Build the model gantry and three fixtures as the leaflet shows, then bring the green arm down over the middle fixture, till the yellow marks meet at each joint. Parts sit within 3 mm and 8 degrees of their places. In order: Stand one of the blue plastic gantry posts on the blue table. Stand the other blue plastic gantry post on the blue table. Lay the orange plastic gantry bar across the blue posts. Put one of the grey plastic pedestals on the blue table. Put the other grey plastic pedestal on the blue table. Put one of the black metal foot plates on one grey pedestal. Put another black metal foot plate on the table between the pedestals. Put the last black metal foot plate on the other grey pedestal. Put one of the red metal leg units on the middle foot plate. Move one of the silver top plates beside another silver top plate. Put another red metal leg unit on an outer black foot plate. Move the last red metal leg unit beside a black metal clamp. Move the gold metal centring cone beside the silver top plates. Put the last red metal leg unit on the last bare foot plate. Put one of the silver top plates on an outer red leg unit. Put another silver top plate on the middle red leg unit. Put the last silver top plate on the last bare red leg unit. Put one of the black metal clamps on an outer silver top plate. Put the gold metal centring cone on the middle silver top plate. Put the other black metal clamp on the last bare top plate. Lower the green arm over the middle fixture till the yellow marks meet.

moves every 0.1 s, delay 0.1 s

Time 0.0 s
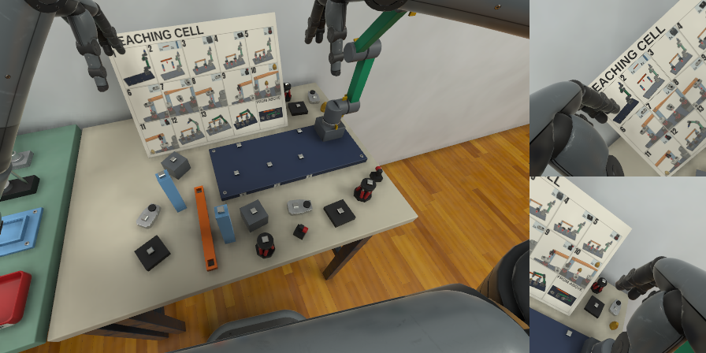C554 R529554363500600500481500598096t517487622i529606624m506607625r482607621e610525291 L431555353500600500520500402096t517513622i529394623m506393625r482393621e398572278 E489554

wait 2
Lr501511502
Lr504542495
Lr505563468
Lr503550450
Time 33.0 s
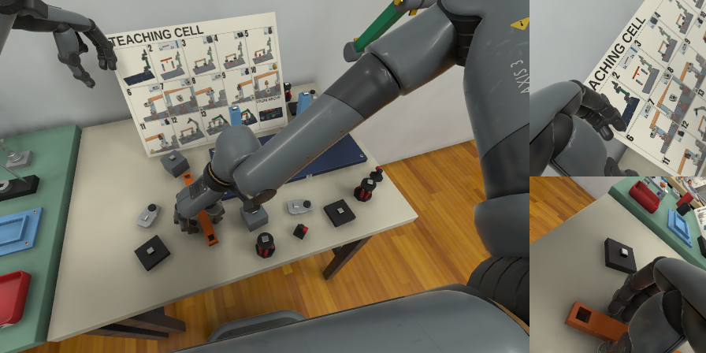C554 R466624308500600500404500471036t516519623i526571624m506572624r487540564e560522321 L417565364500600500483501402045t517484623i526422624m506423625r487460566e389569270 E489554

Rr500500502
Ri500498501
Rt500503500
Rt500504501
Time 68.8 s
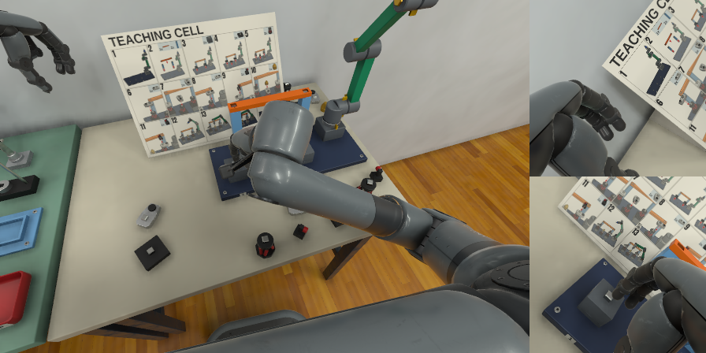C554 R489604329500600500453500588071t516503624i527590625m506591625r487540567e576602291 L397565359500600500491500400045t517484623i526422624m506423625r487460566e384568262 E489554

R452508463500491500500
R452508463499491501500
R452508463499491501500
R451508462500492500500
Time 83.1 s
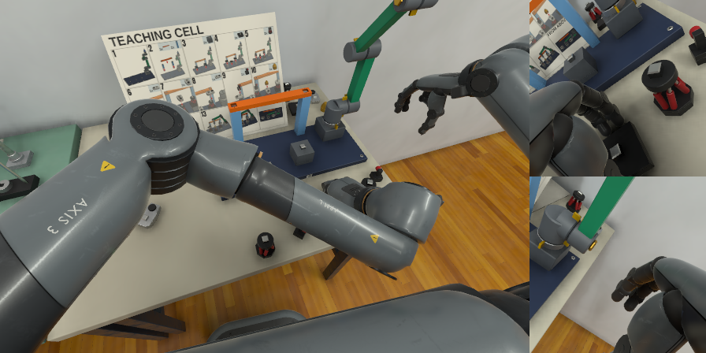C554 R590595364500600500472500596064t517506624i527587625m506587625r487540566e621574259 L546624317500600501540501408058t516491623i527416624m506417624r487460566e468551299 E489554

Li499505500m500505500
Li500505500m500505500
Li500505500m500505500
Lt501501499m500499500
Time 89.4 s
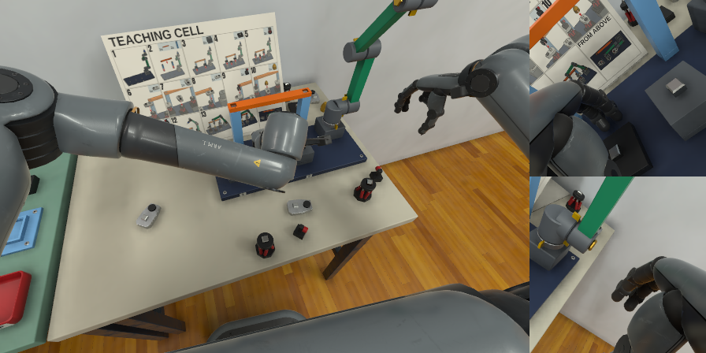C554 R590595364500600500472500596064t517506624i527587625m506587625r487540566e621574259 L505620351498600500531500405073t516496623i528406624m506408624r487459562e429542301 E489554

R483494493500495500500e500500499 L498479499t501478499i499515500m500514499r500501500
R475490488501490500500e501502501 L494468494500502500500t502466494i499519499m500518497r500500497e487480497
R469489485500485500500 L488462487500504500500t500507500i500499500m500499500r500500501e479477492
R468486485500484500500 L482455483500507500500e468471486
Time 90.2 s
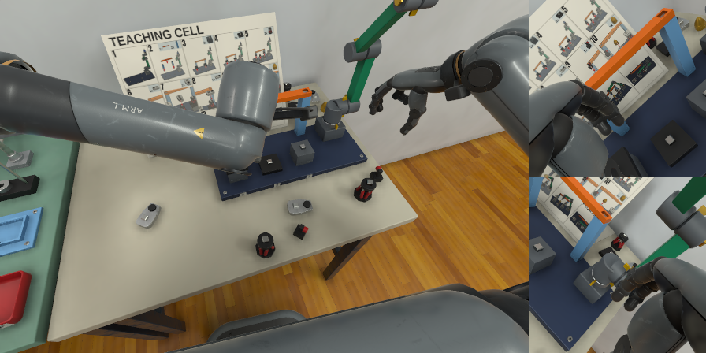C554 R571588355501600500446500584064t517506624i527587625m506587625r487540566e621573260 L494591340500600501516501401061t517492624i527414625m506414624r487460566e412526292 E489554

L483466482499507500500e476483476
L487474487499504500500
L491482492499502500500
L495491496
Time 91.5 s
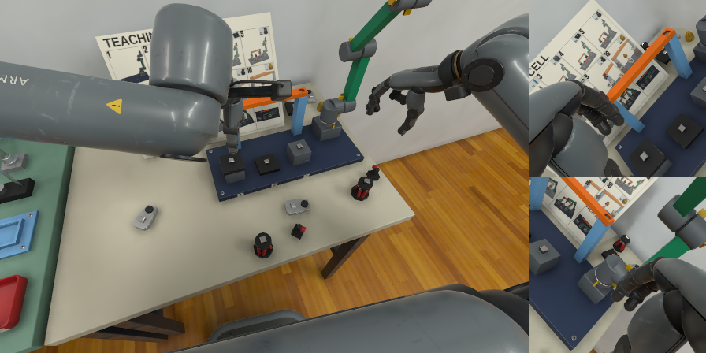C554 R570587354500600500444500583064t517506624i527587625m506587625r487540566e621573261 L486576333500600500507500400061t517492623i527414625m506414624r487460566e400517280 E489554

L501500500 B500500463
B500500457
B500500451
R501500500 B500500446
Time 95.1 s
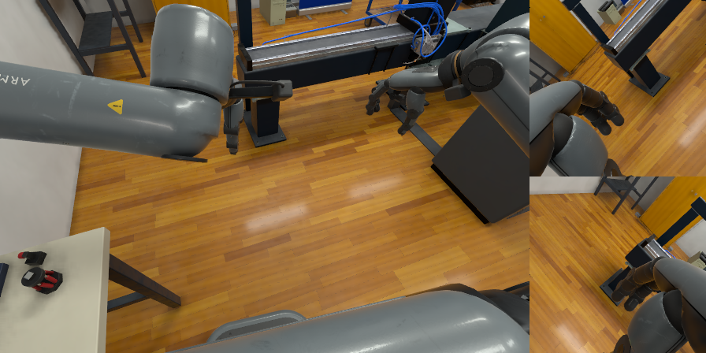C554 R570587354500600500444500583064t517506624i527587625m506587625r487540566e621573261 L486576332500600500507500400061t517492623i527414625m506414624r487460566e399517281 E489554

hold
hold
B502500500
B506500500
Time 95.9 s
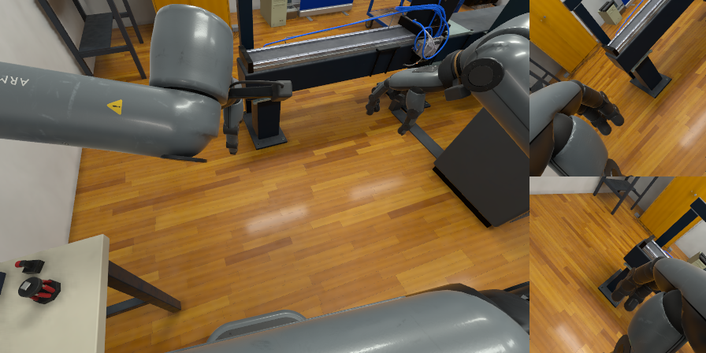C554 R570587355500600500444499583064t517506624i527587625m506587625r487540566e621573260 L486576333500600500507500400061t517492623i527414625m506414624r487460566e400517280 E489554

B537500500
B542500500
B547500500
B553500500
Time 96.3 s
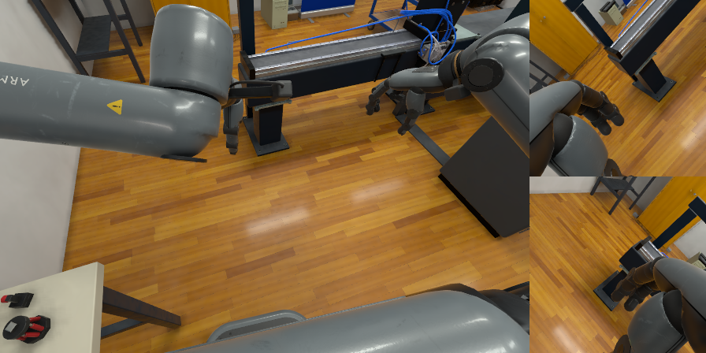C554 R570587355500600500444500583064t517506624i527587625m506587625r487540566e621573259 L486576333500600500507500400061t517492623i527414625m506414624r487460566e400517278 E489554

B557500500
B561500499
B564500499
B567500500
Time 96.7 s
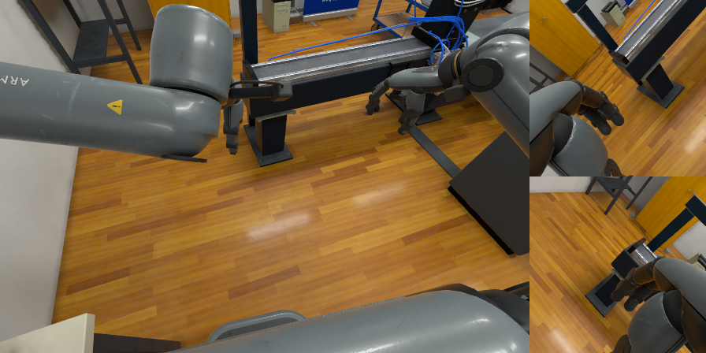C554 R570587355500600500444500583064t517506624i527587625m506587625r487540566e622573257 L486576333500600500507500400061t517492623i527414625m506414624r487460566e400517277 E489554

B569500500
B571500500
B573500499
B574500500
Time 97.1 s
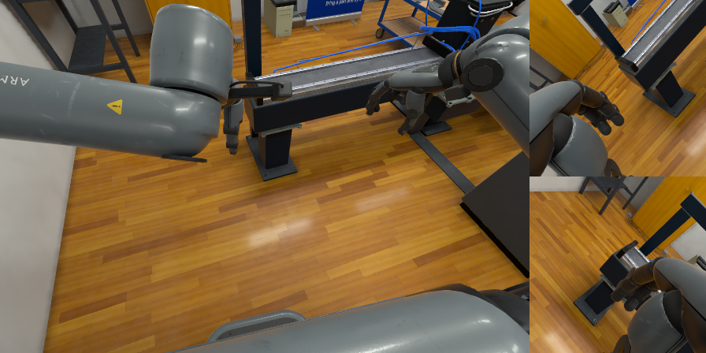C554 R570587354500600500444500583064t517506624i527587625m506587625r487540566e622573257 L486576333500600500507500400061t517492623i527414625m506414624r487460566e400517277 E489554

B573500500
B573500500
B572500499
B571500499
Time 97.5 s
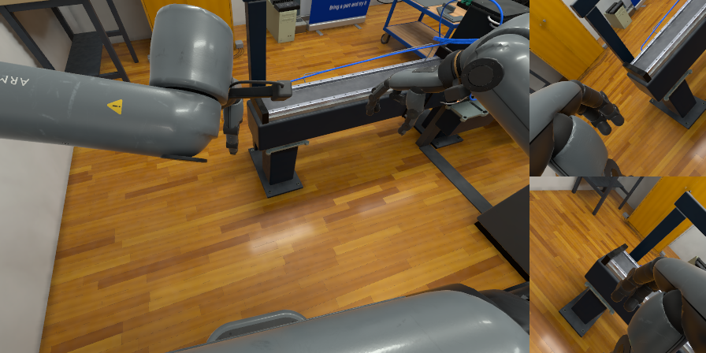C554 R570587354500600500444500583064t517506624i527587625m506587625r487540566e622573257 L486576333500600500507500400061t517492623i527414625m506414624r487460566e400517277 E489554

B568500499
B566500500
B562500500
B559500500
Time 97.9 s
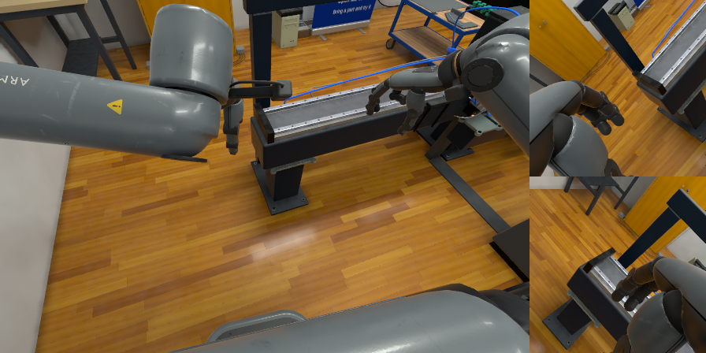C554 R570587354500600500444500583064t517506624i527587625m506587625r487540566e622573257 L486576332500600500507500400061t517492623i527414625m506414624r487460566e400517277 E489554

B555500500
B550500500
B546500500
B540500500
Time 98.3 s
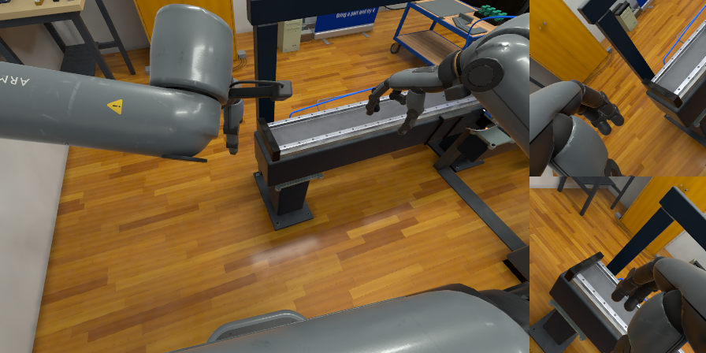C554 R570587354500600500444500583064t517506624i527587625m506587625r487540566e621573258 L486576332500600500507500400061t517492623i527414625m506414624r487460566e400517278 E489554

B535500500
B529500499
B523500499
B516500500
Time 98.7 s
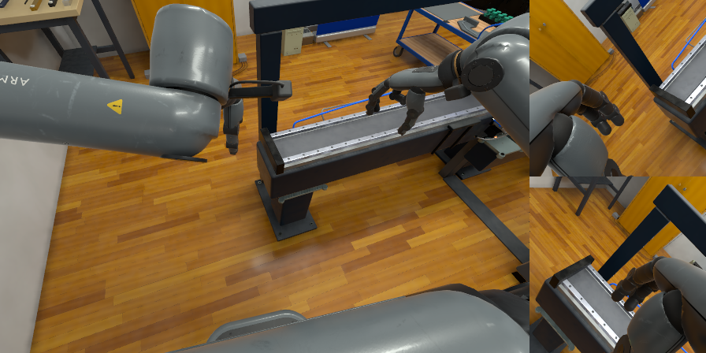C554 R570587354500600500444500583064t517506624i527587625m506587625r487540566e621573259 L486576332500600500507500400061t517492623i527414625m506414624r487460566e400517279 E489554

B510500500
hold
B501500502
B501500507
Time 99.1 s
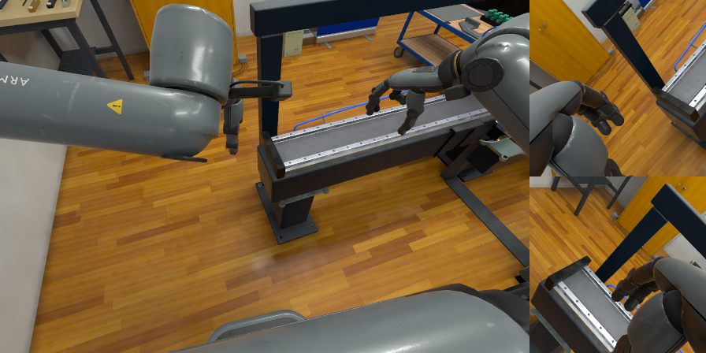C554 R570587354500600500444500583064t517506624i527587625m506587625r487540566e621573261 L486576332500600500507500400061t517492623i527414625m506414624r487460566e400517280 E489554

B502500512
B503500517
B503500521
R499500500 L499500500 B504500525
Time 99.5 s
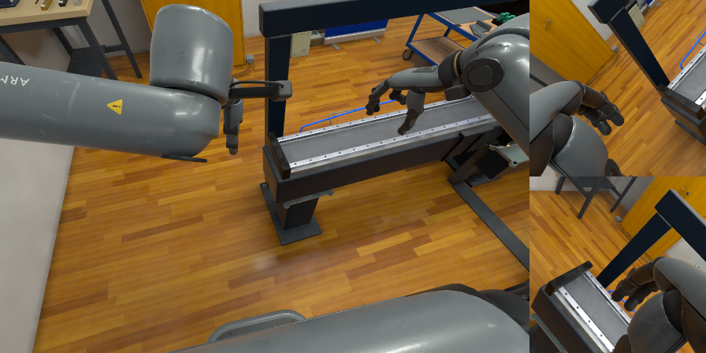C554 R570587354500600500444500583064t517506624i527587625m506587625r487540566e621573259 L486576332500600500507500400061t517492623i527414625m506414624r487460566e400517281 E489554

B505500529
B505500533
R499500501 B506500537
B507500541
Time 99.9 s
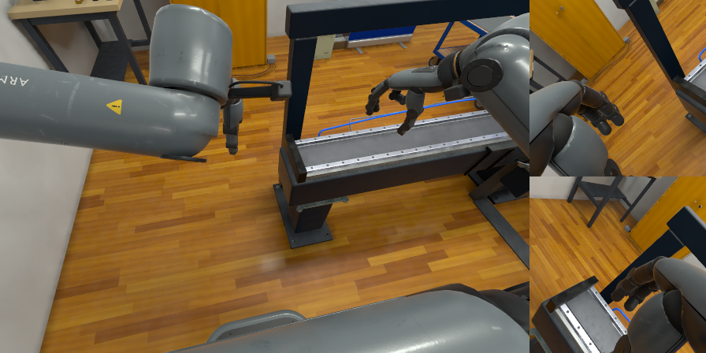C554 R569587354500600500444500583064t517506624i527587625m506587625r487540566e621573259 L486576333500600500507500400061t517492623i527414625m506414624r487460566e400517282 E489554

B507500545
L499500500 B508500550
B509500553
B509500556
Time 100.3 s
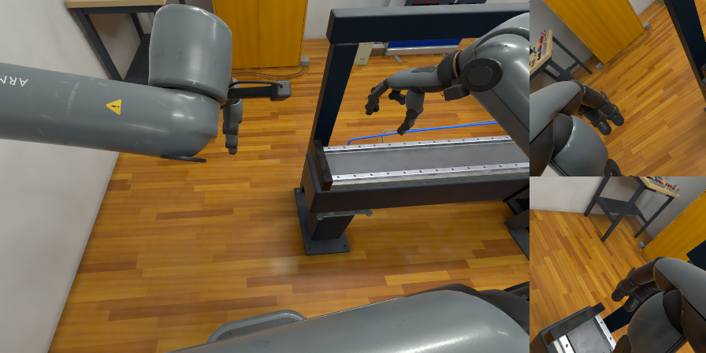C554 R569587355500600500444500583064t517506624i527587625m506587625r487540566e622573258 L486576333500600500507500400061t517492623i527414625m506414624r487460566e401517282 E489554

B510500560
B510501564
R499500500 B511501567
B511501569
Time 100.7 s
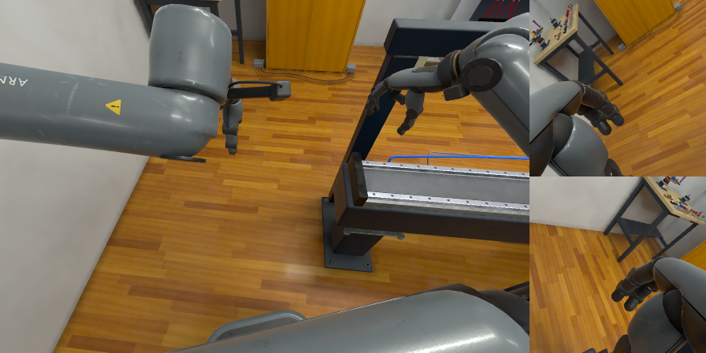C554 R569587355500600500444500583064t517506624i527587625m506587625r487540566e622573257 L486576333500600500507500400061t517492623i527414625m506414624r487460566e401517282 E489554

B512501571
B512501574
B513501577
R499499500 B513501580
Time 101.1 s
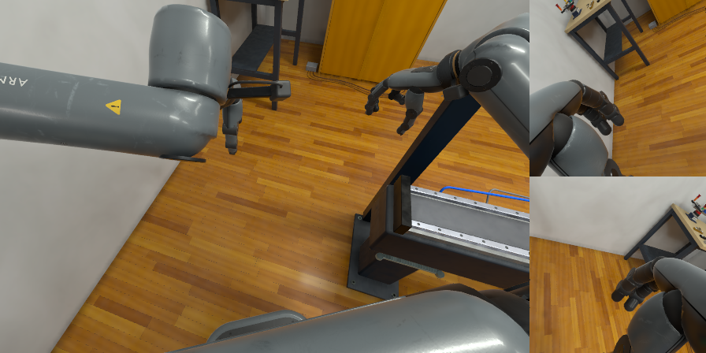C554 R569587355500600500444500583064t517506624i527587625m506587625r487540566e622573257 L486576333500600500507500400061t517492623i527414625m506414624r487460566e401517283 E489554

B513501582
L499500499 B513501583
B514501584
B514501586
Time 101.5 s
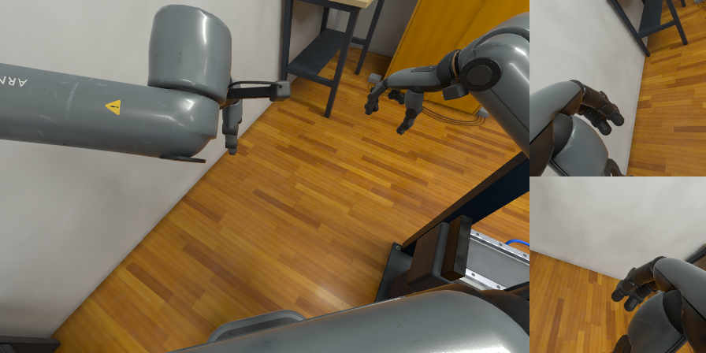C554 R569587355500600500444500583064t517506624i527587625m506587625r487540566e622573257 L486576332500600500507500400061t517492623i527414625m506414624r487460566e401517283 E489554

B514501587
B514501587
B515501588
B515501589
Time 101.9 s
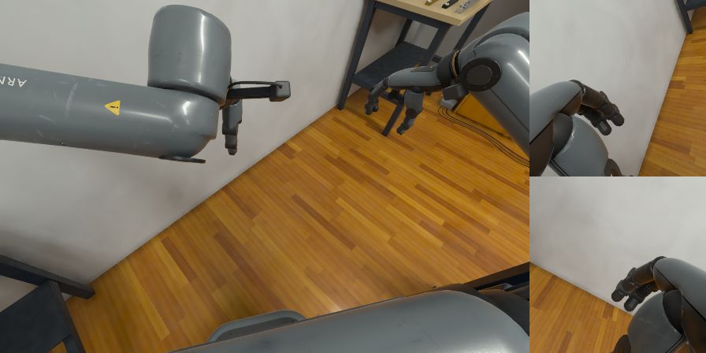C554 R569587355500600500444500583064t517506624i527587625m506587625r487540566e622573257 L486576332500600500507500400061t517492623i527414625m506414624r487460566e401517283 E489554

B515501589
B514501588
B514502589
B514502588
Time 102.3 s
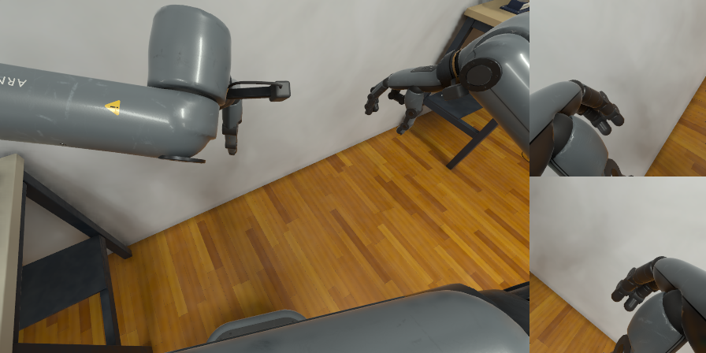C554 R569587355500600500444500583064t517506624i527587625m506587625r487540566e622573256 L486576332500600500507500400061t517492623i527414625m506414624r487460566e401517283 E489554

L499499500 B514502586
B514502583
B514502583
B514501581
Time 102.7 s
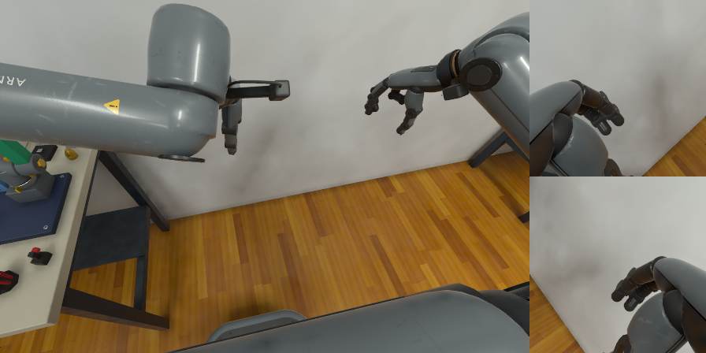C554 R569587355500600500444500583064t517506624i527587625m506587625r487540566e622573257 L485576332500600500507500400061t517492623i527414625m506414624r487460566e401517283 E489554

B513501579
B512501578
B512501576
L500500499 B512501573
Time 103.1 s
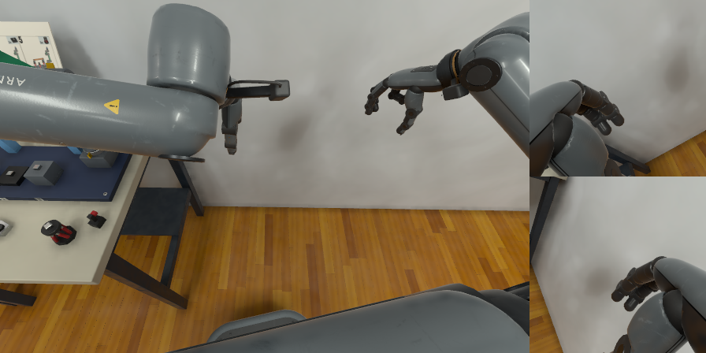C554 R569587355500600500444500583064t517506624i527587625m506587625r487540566e622573257 L485576332500600500507500400061t517492623i527414625m506414624r487460566e401517282 E489554

B512501571
B511501568
B511501565
B510501562
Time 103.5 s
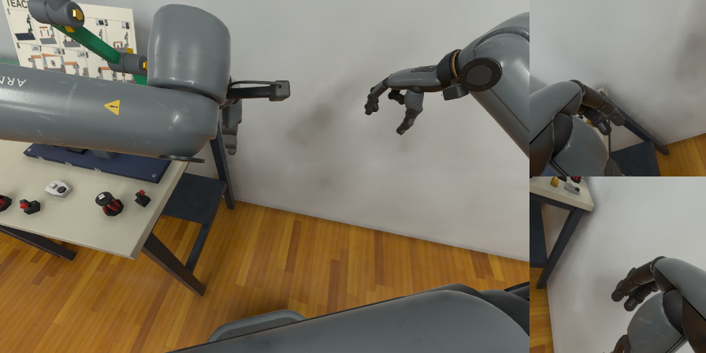C554 R569587355500600500444500583064t517506624i527587625m506587625r487540566e622573258 L486576332500600500507500400061t517492623i527414625m506414624r487460566e401517282 E489554

B509501559
R501500499 B509501555
B509501551
L501500500 B508501548
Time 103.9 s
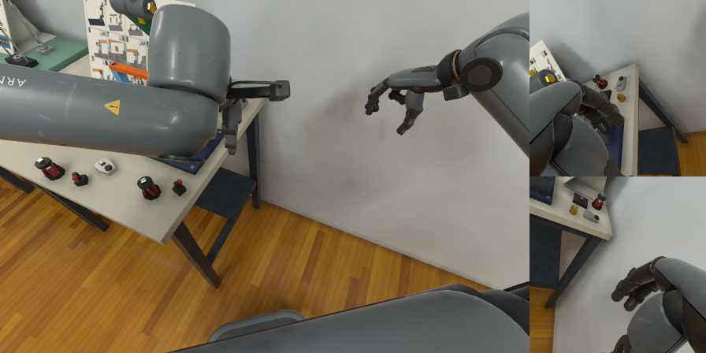C554 R569587355500600500444500583064t517506624i527587625m506587625r487540566e622573258 L486576332500600500507500400061t517492623i527414625m506414624r487460566e400517282 E489554

B507501544
B506501540
B506501536
B505501532
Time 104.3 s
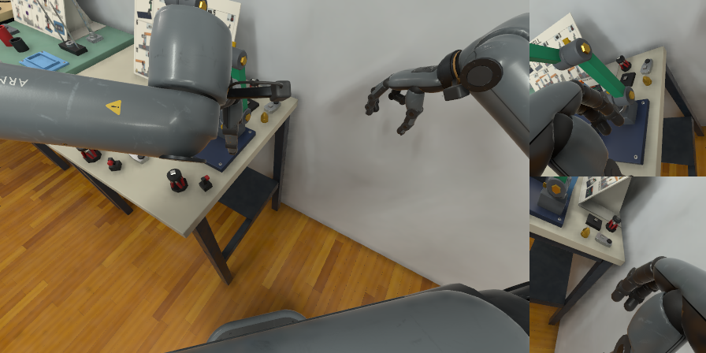C554 R569587355500600500444500583064t517506624i527587625m506587625r487540566e622573259 L486576332500600500507500400061t517492623i527414625m506414624r487460566e400517281 E489554

B504501528
R501500500 B504501523
B503501519
B502501514
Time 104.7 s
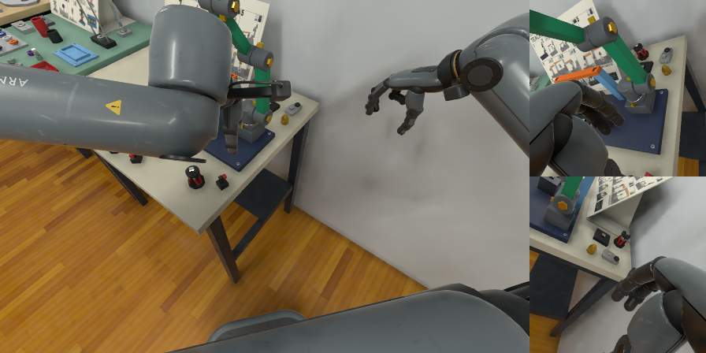C554 R569587355500600500444500583064t517506624i527587625m506587625r487540566e621573260 L486576332500600500507500400061t517492623i527414625m506414624r487460566e400517281 E489554

R501500499 L501500500 B501501510
B501501506
hold
hold
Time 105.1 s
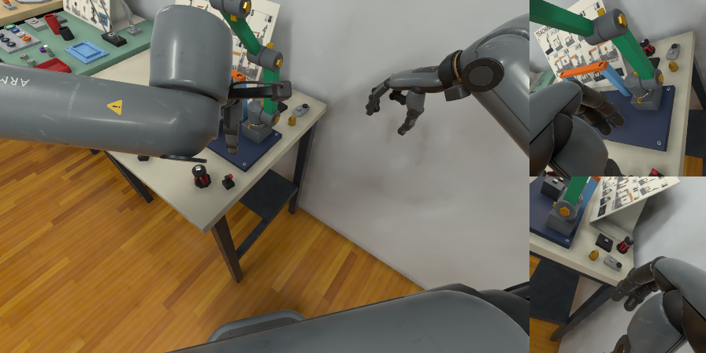C554 R570587354500600500444500583064t517506624i527587625m506587625r487540566e621573261 L486576333500600500507500400061t517492623i527414625m506414624r487460566e399517281 E489554

hold
R492503507t500498500i500502500m500502500 L488500501 B500500500
R483507517500499500500 L474501503500501500500
R473511526500498500500 L460502505500502500500
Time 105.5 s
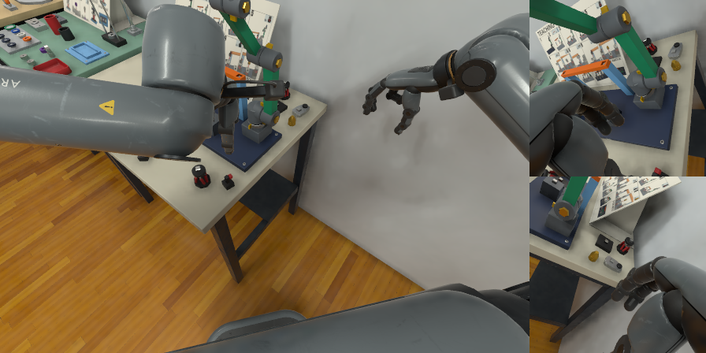C554 R567588357500600500444500583066t517506624i527588625m506588625r487540566e620573262 L482576333500600500506500400061t517492623i527414625m506414624r487460566e397518280 E489554

R466514532500497500500 L450503507500502500500
R463516536501496500500 L444503507500503500500e469504455
R461517539501496500500 L442503508500503500500e473502452
R459518539501495500500 L441502508500503500500
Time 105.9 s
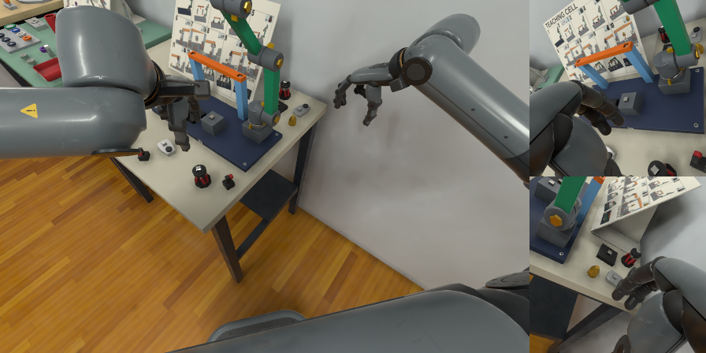C554 R554595371500600499440501580067t517505624i527589625m506589625r487540566e617570277 L461577336500600501502501400061t517492623i527414625m506414624r487460566e385520264 E489554

R458518540501495500500 L441502508499504500500
R458518540501495501500 L440502508499504500500
R458517540501495501500 L440502508500503500500
R459518539501495500500 L441503508500503500500
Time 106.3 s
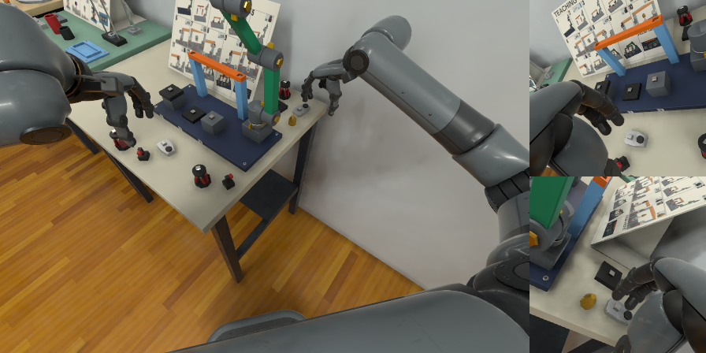C554 R536602388500600499435501576067t517505624i527589625m506589625r487540566e602575296 L435578339500600500497500400061t517492623i527414625m506414624r487460566e378521245 E489554

R460517538501495500500 L442502508500503500500
R463516536502496500500 L446502507500503500500
R467514531 L453502506
R475511523501499500500 L464501504500501501500
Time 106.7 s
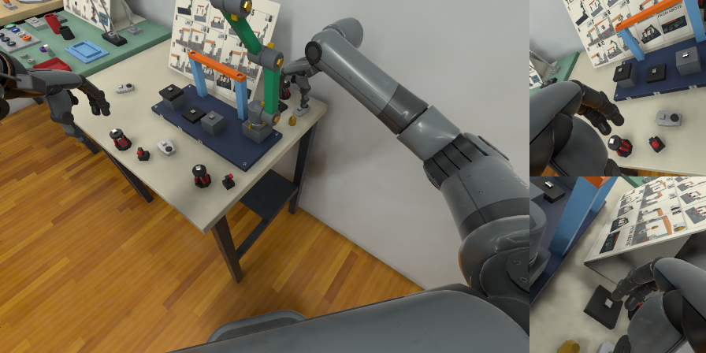C554 R520609404500600499430501571068t517505624i527589625m506589625r487540566e583575310 L410579343501600500493500400061t517492623i527414625m506414624r487460566e376522234 E489554

R482508516501499500500 L475500503500501501500
R491504509 L487499501
R497501503
L501500500
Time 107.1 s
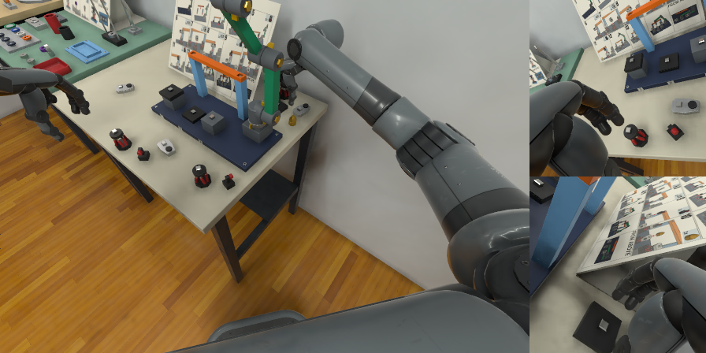C554 R514612410501600500429501571068t517505624i527589625m506589625r487540566e572573315 L401579344500600500491500400061t517492623i527414625m506414624r487460566e376523232 E489554

hold
hold
hold
R497507503
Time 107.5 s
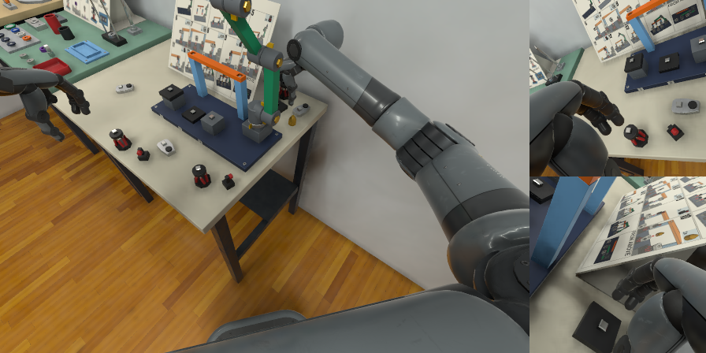C554 R514612410500600500429500571068t517505624i527589625m506589625r487540566e571574315 L401580344500600500492500400061t517492623i527414625m506414624r487460566e376523232 E489554

R494515506
R493521506
R494521506
R497518504
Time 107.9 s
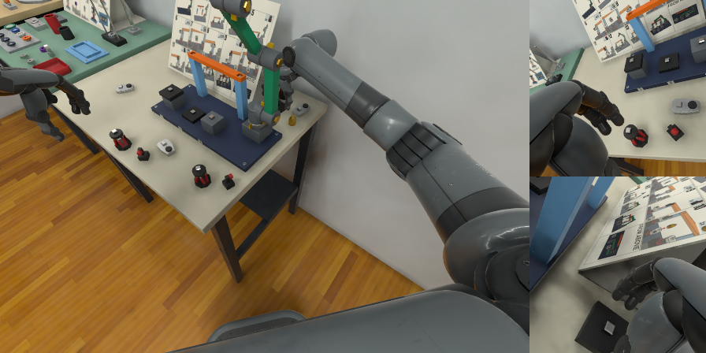C554 R511619412500600500429500571068t517505624i527589625m506589625r487540566e568574316 L401580344500600500492500400061t517492623i527414625m506414624r487460566e376523232 E489554

R498514501
R500508500
R500503500
Rm500501500
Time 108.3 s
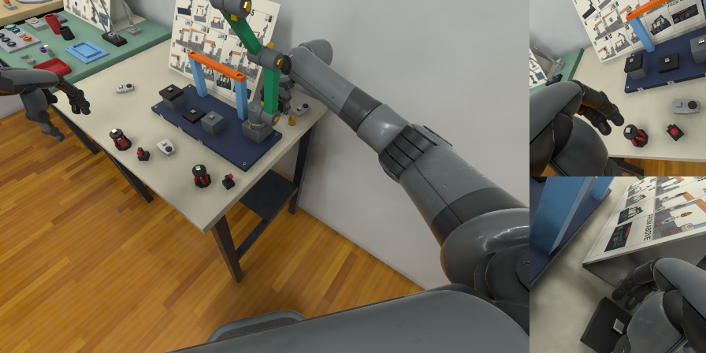C554 R511624414500600501429500571067t517505624i527589625m506588625r487540566e565576316 L401580344500600500491500400061t517492623i527414625m506414624r487460566e376523232 E489554

hold
Rt500502500i500498500m500497500
Rt500505500i500496500m500495500
Ri500496500
Rt500505500i500496500m500495500
Rt500505500i500495500m500495500
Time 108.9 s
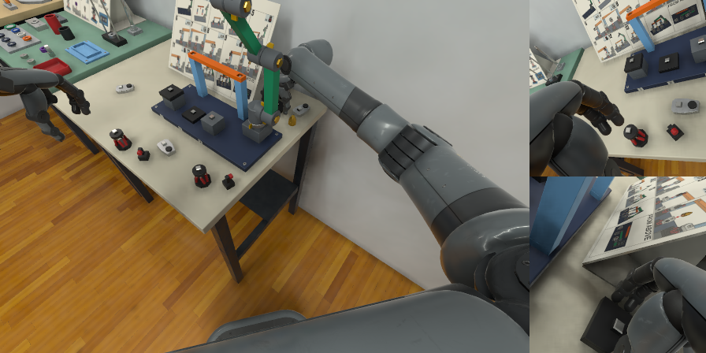C554 R511624414500600500429500571062t517507624i527585625m506584624r487540566e565576316 L401580344500600500491500400061t517492623i527414625m506414624r487460566e376523232 E489554

Rt500505500m500495500
Rt500505500i500495500m500495500
Rt500505500i500495500m500495500
Rt500505500i500495500m500495500
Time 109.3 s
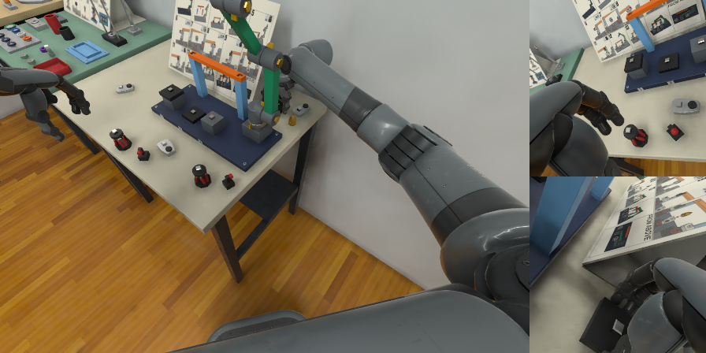C554 R511624414500600500429500571053t517510624i527581625m506579624r487540566e565576316 L401580344500600500491500400061t517492623i527414625m506414624r487460566e376523232 E489554

Rt501500500i500495500m500501500
Rt500499500i500495500
Rt500507500i500497500m500496500
Rt501523497i499490498m500488497r500500498
Rt503538492i499483497m500483495r500500497
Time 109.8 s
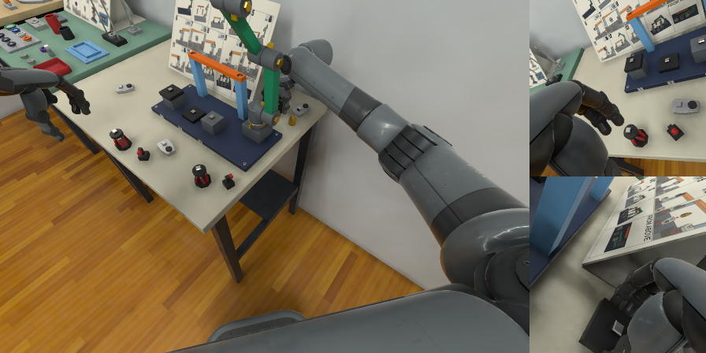C554 R511624414500600500429500571051t517510624i526578625m506577625r487540566e565576316 L401580344500600500491500400061t517492623i527414625m506414624r487460566e376523232 E489554

Rt504541490i499481496m500482494r500500497
Rt504541489i498480496m500480494r500500497
Rr500500497
Rr500500497
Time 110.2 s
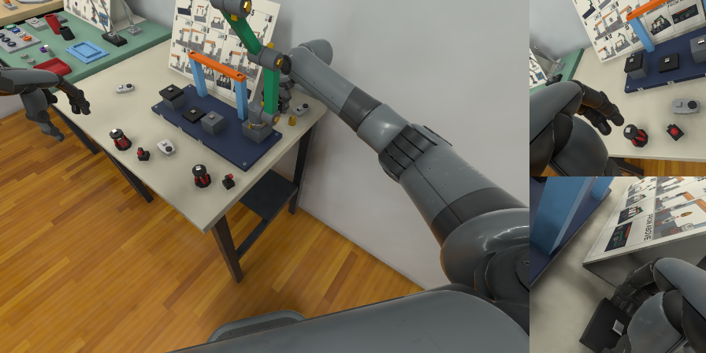C554 R511624413500600500429500571047t516512624i526576625m506576624r487540562e565576316 L401580344500600500492500400061t517492623i527414625m506414624r487460566e376523232 E489554

R500502500t504541488r500500497
R500501500
R501497499r500501498
R502491499
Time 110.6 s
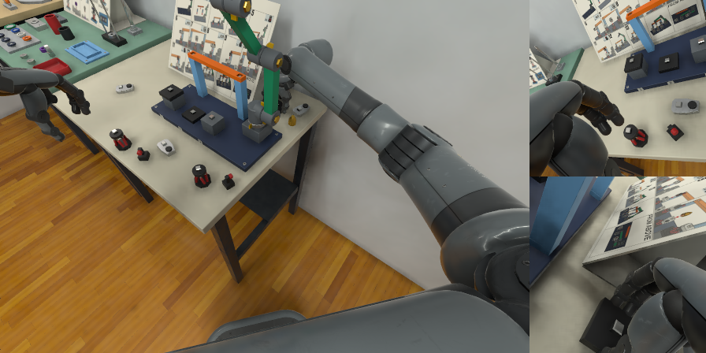C554 R511624413500600500429500571047t516513624i526577625m506577625r487540559e565576316 L401580344500600500492500400061t517492623i527414625m506414624r487460566e376523232 E489554

R503484498
R506480496t504540489i498479495m500479493r500501498 L500499499
R511479492500499500500
R517480488
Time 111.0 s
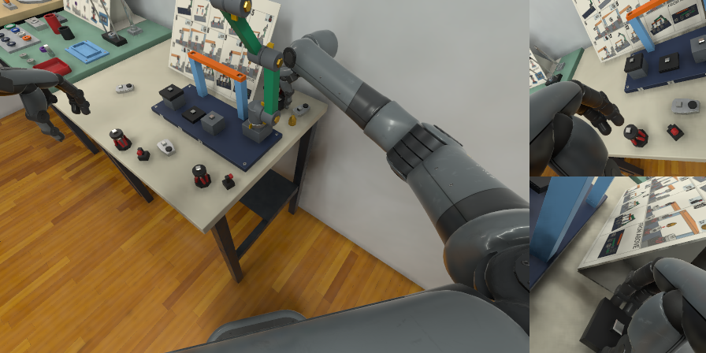C554 R513617412500600500429500571047t516513624i526577625m506577625r487542557e568575316 L401580344500600500491500400061t517492623i527414625m506414624r487460566e376523232 E489554

R522479478
R525477467499502501500
R524478455499507501500
R521481447499510500500
